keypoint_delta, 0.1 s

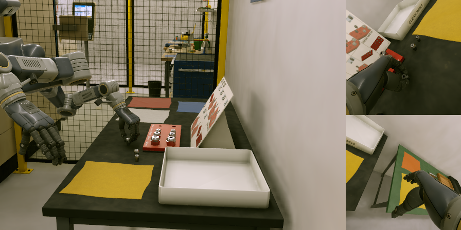R -315 341 828, 0 100 0, 94 0 -34, 96, tips 15 -12 123, 21 106 124, 4 106 125, -13 107 122, -28 104 102. L -177 520 1449, 0 100 0, -87 0 50, 11, tips 15 -33 124, 24 -61 125, 6 -58 125, -10 -40 58, -21 -40 53. Base. Camera 554, 1 27 96, 100 -2 0

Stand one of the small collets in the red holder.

R500500500 L502473503509500494489500505t501488497i499507498m500505498r500499499l500500499 B500500500
